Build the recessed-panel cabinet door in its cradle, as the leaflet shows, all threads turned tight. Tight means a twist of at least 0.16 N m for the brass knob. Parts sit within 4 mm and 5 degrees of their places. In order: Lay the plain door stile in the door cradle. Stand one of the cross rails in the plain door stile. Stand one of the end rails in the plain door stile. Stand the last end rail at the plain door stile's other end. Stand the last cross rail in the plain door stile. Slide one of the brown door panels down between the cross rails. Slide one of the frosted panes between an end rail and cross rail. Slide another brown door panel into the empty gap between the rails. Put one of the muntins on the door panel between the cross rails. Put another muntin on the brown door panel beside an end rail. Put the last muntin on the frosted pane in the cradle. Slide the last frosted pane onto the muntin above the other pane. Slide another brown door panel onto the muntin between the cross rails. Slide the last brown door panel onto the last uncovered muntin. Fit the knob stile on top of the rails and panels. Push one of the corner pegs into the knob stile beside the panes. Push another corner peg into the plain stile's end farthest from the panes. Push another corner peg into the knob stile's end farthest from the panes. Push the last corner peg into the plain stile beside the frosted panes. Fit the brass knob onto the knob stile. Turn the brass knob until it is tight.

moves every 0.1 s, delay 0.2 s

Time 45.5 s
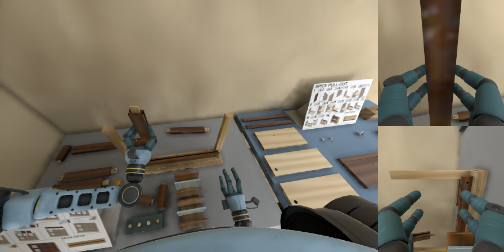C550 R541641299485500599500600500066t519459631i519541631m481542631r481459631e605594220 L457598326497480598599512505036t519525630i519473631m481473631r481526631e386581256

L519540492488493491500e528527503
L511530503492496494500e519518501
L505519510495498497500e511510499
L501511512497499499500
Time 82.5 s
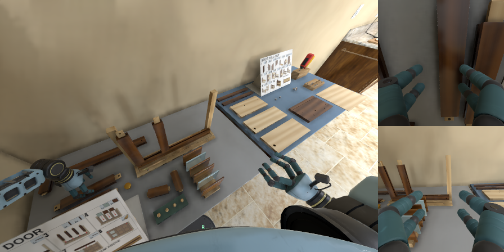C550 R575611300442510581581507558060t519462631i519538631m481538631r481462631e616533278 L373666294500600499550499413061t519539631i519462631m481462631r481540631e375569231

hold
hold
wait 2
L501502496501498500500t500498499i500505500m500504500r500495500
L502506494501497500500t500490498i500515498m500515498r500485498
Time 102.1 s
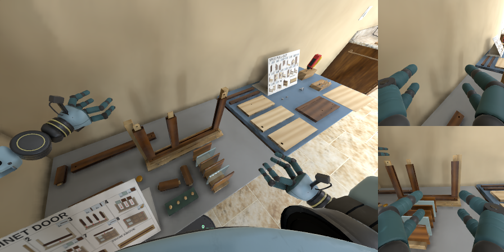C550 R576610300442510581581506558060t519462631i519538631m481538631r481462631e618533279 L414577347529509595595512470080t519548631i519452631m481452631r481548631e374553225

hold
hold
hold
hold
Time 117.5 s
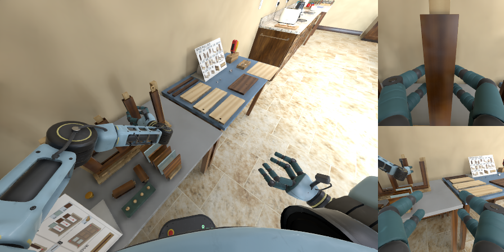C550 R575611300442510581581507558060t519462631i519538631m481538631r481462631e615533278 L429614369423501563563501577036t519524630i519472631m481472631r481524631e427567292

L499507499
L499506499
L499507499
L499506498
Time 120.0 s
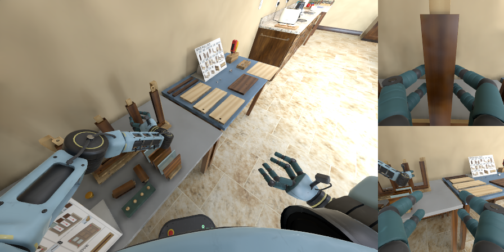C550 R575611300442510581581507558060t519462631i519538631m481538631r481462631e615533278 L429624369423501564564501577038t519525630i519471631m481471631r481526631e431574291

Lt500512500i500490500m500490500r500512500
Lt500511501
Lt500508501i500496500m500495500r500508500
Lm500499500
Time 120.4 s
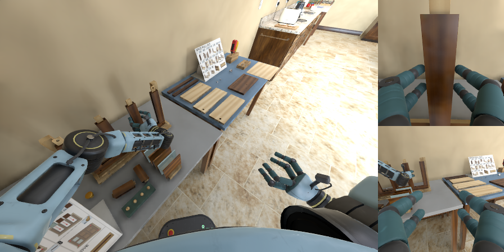C550 R575611300442510581581507558060t519462631i519538631m481538631r481462631e615533278 L429624369423501564564501577053t519533630i519464631m481464631r481533631e431574291

hold
L500500498
L503499495
L507499491
L515498485500499499500
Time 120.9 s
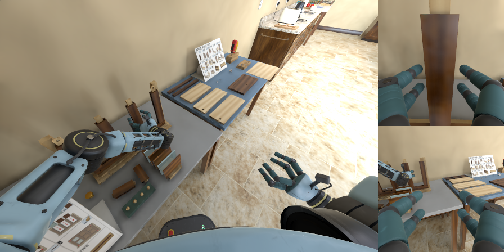C550 R575611300442510581581507558060t519462631i519538631m481538631r481462631e615533278 L429624369423501564564501577060t519538631i519462631m481461631r481538631e431574291

L522499480500499497500
L526500477500498492500
L526500478499497486500
L520502484499495478500
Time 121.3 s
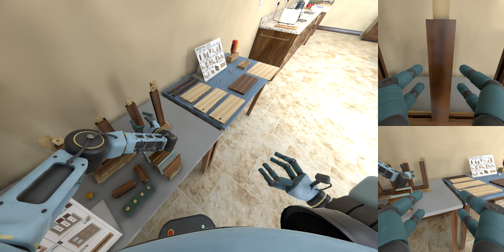C550 R575611300442509581581507558060t519462631i519538631m481538631r481462631e615533278 L434623364422502563563500578060t519538631i519462631m481461631r481538631e431574291

L513503490499493472500
L507505495499491467500
L505505497500490464500
L504504495500488464500
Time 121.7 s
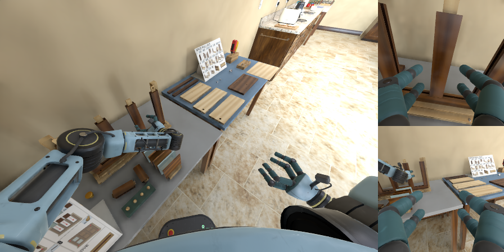C550 R575611300442509581581507558060t519462631i519538631m481538631r481462631e615533278 L441625359422523558556485581060t519538631i519462631m481462631r481538631e429573291

L504502493500486464500
L505501489500484465500
L507500486500482466500
L508500483499480468500
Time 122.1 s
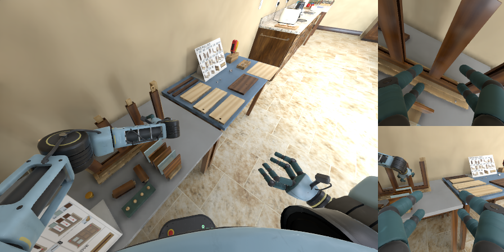C550 R575611300442509581581507558060t519462631i519538631m481538631r481462631e615533278 L443627357431555547533466588060t519538631i519462631m481462631r481538631e422572290

L509500481498479469500
L510500479498477470500
L510501477497476470500
L511500476496475471500e486508490
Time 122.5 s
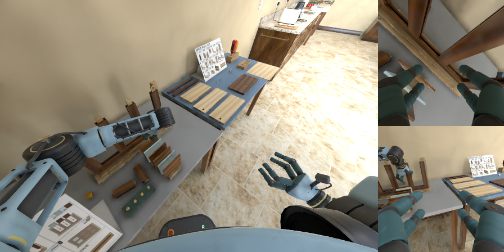C550 R575611300442509581581507558060t519462631i519538631m481538631r481462631e615533278 L447628351448579532497460592060t519538631i519462631m481462631r481538631e416574287

L512499476495474472500
L513498475494473473500
L513498475493473475500
L512501476493474478500
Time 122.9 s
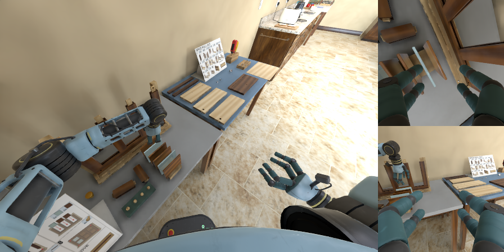C550 R575611300442509581581507558060t519462631i519538631m481538631r481462631e615533278 L452628343470594517458472586060t519538631i519462631m481462631r481538631e411577284

L511505478493477481500
L509510482494482485500
L506513487495487489500
L503514492
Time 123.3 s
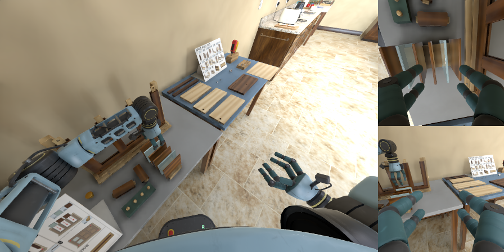C550 R575611300442509581581507558060t519462631i519538631m481538631r481462631e615533278 L457629335493600504430492571060t519538631i519462631m481462631r481538631e408581279

L501512496499497497500
L500508498
hold
L499501499500500500500
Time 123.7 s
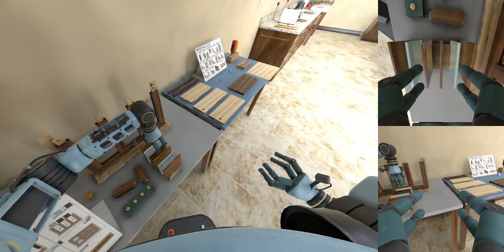C550 R575611300442510581581507558060t519462631i519538631m481538631r481462631e615533278 L458634333500600500424500565060t519539631i519462631m481462631r481538631e407585277

hold
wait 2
Lt500495500i500505500m500505500r500495500
L500501499
L500502499t500495500i500505500m500505500r500495500
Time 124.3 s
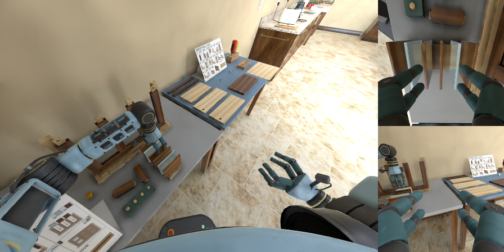C550 R575611300442510581581507558060t519462631i519538631m481538631r481462631e615533278 L458634333500600500424500564060t519538631i519462631m481462631r481538631e407585276

L499504499t500495500i500505500m500505500r500495500
L499504499t500495500i500505500m500505500r500495500
L499505499t500495500i500505500m500505500r500495500
L499506499t500495500i500505500m500505500r500495500
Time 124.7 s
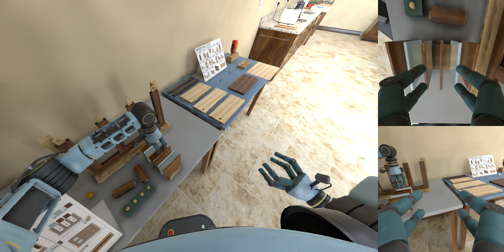C550 R575611300442509581581507558060t519462631i519538631m481538631r481462631e615533278 L458635333500600500424500565048t519532631i519468631m481467631r481532631e407585276

L499506499t500495500i500505500m500505500r500495500
L499506499t500495500i500505500m500505500r500495500
L499506499t500495500i500505500m500505500r500495500
L499506499t500495500i500505500m500505500r500495500
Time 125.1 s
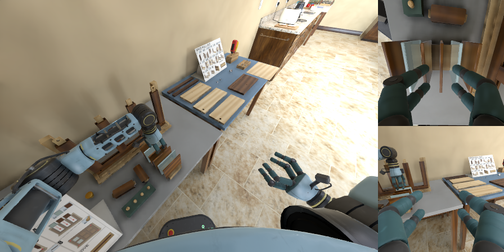C550 R575611300442510581581507558060t519462631i519538631m481538631r481462631e615533278 L458637333500600500424500564036t519526631i519473631m481473631r481527631e407586276

L499506499t500495500i500505500m500505500r500496500
L499506499t500495500i500505500m500505500r500496500
L499508499t500495500i500505500m500505500r500496500
L499510498t500495500i500505500m500505500r500496500
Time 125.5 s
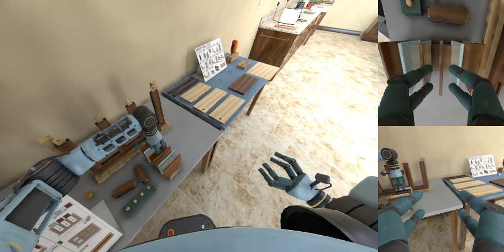C550 R575611300442510581581507558060t519462631i519538631m481538631r481462631e615533278 L458640333500600500424500564025t519520631i519479631m481479631r481521631e408587276

L499511498t500495500i500505500m500505500r500496500
L499511499t500495500i500505500m500505500r500496500
L499511499t500495500i500505500m500505500r500496500
L499509499t500495500i500505500m500505500r500496500
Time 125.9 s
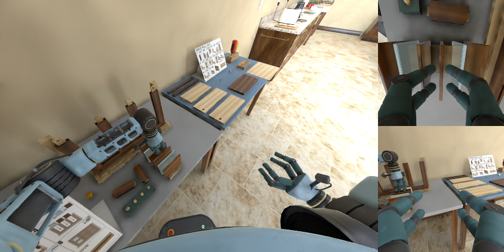C550 R575611300442510581581507558060t519462631i519538631m481538631r481462631e615533278 L458643333500600500424500564013t519514631i519484631m481484631r481517631e408588275

L499506499t500495500i500505500m500505500r500496500
Lt500495500i500505500m500505500r500496500
L499501499t500499499i500501500m500501500r500501500
Lt500489494i500515492m500515492r500486493
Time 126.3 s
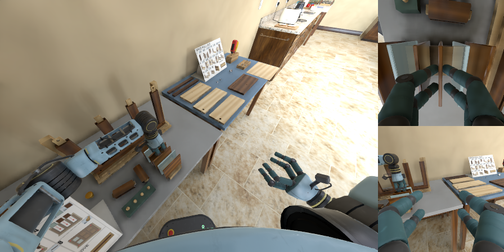C550 R575611300442510581581507558060t519462631i519538631m481538631r481462631e615533278 L458646333500600500424500565003t519509632i519489631m481489631r481513631e409589275

Lt500479488i500529482m500529482r500473484
L500499499t500473482i500537472m500537472r500465475
L500495499i500536473m500535474r500468477
L500490499t500474483
L499483499t500475484
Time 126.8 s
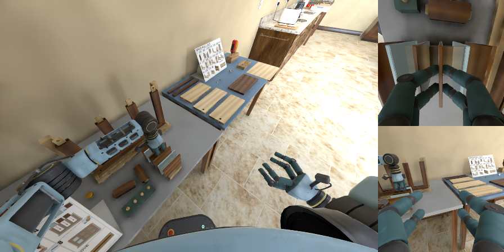C550 R575611300442510581581507558060t519462631i519538631m481538631r481462631e615533278 L458646333500600500424500565000t519507630i519491630m481492630r481508629e409589275

L499473499
L499462499500500500500
L499449500
L499440502500502500500
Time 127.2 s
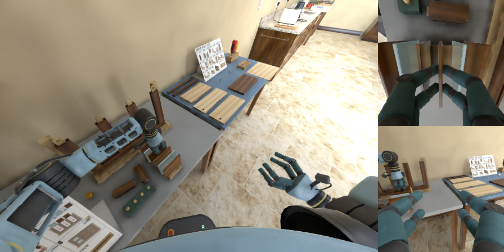C550 R575611300442509581581507558060t519462631i519538631m481538631r481462631e615533278 L458641333500600500424500565000t519507630i519491630m481492630r481508629e408587275

L496438509500504500500
L493441518500507499500e500465519
L486448530500510499500e502460520
L478454539501512499500
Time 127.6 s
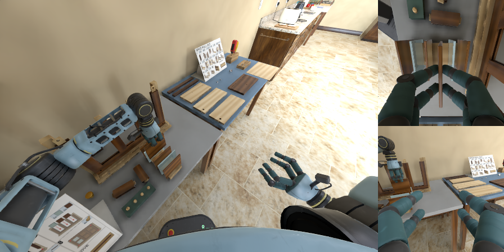C550 R575611300442509581581507558060t519462631i519538631m481538631r481462631e615533278 L458623334500600500425500566000t519507630i519491630m481492630r481508629e407581279

L470456541502511499500
L465455537502508500500
L460450528502503500500
L457445518503498500500e493463503
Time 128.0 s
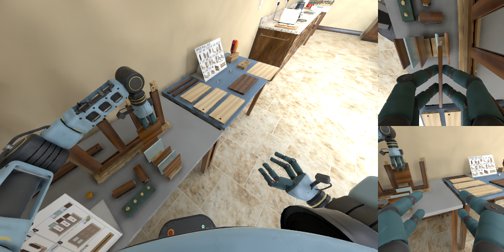C550 R575611300442509581581507558060t519462631i519538631m481538631r481462631e615533278 L452606346501600500434500575000t519507630i519491630m481492630r481508629e408568285

L457440509503494499500e486457497
Re500499500 L459437501503492498500e482453492
L462435495502491498500e485448491
L466436491500491499500e490448489
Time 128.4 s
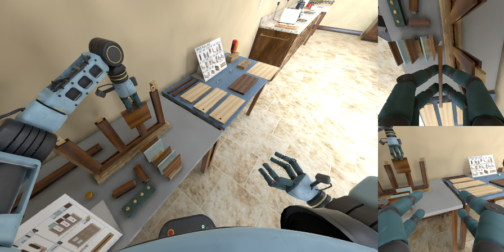C550 R575611300442509581581507558060t519462631i519538631m481538631r481462631e615533278 L438588354502600503434499575000t519507630i519491630m481492630r481508629e406556286

L471445490498492500500e497455491
L476457491496494501500e504464494
L482476494496496502500e506477498
L486490497497497502500
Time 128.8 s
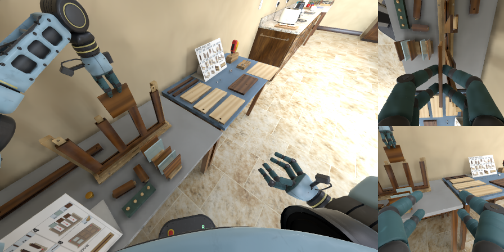C550 R575611300442509581581507558060t519462631i519538631m481538631r481462631e616533278 L426567353503600504427500568000t519507630i519491630m481492630r481508629e402540283

L491501499
L494506500499499501500
hold
L498503499
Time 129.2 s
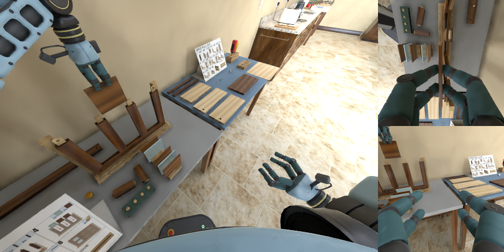C550 R575611300442509581581507558060t519462631i519538631m481538631r481462631e615533278 L421562351501600500424501565000t519507630i519491630m481492630r481508629e403534282

hold
hold
hold
L499500499
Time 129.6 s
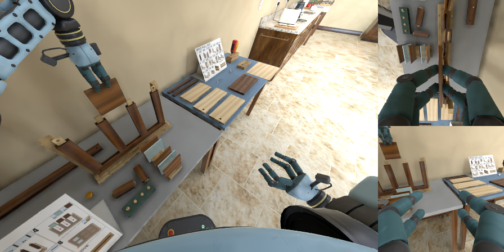C550 R575611300442510581581507558060t519462631i519538631m481538631r481462631e615533278 L420563352501600499424501565000t519507630i519491630m481492630r481508629e403534282

L497500501500501500500
L495500502
L494500503
L494500503
L494501503500501500500i500536472r500469478
L494501503
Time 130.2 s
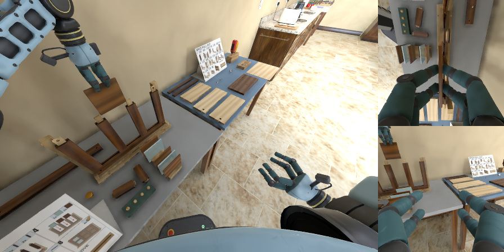C550 R575611300442510581581507558060t519462631i519538631m481538631r481462631e615533278 L419563353501600499424501565000t519507630i519491630m481492630r481508629e404534282

L494501503
L494500503500501500500
L494501503
L496503501
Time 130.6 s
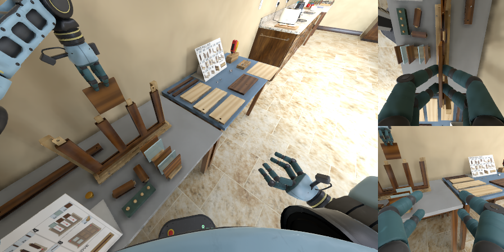C550 R575611300442510581581507558060t519462631i519538631m481538631r481462631e615533278 L417564354501600499425502566000t519507630i519491630m481492630r481508629e405534283

L498505500
L499506499
L499506498
L500507498
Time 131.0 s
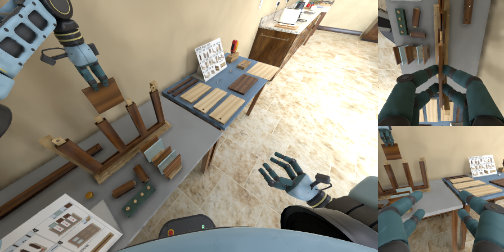C550 R575611300442510581581507558060t519462631i519538631m481538631r481462631e615533278 L416565355501600499425502566000t519507630i519491630m481492630r481508629e406534284

L500507498
L499507498
L499507498
L499507498
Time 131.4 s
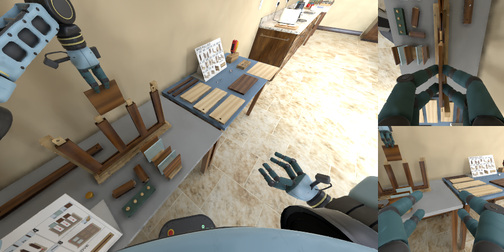C550 R575611300442510581581507558060t519462631i519538631m481538631r481462631e615533278 L416567356501600499425501566000t519507630i519491630m481492630r481508629e405536284

L500507498
L500506499
L500506499
L499507498
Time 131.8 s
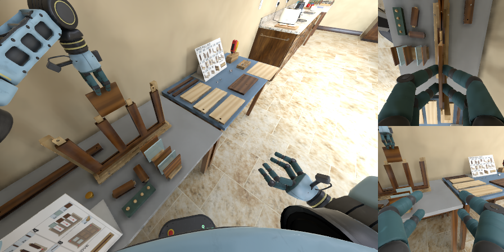C550 R575611300442510581581507558060t519462631i519538631m481538631r481462631e615533278 L416570355501600499425502566000t519507630i519491630m481492630r481508629e404537283

L499507498
L499507498
L499506498500500499500
L499506498
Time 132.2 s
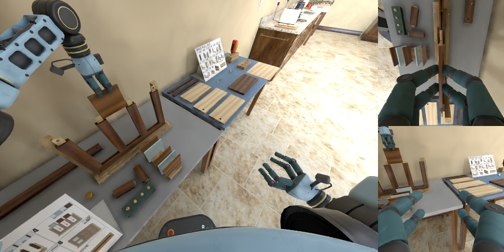C550 R575611300442510581581507558060t519462631i519538631m481538631r481462631e615533278 L416572355501600499425502566000t519507630i519491630m481492630r481508629e403538283

L500505499
hold
hold
L500500498
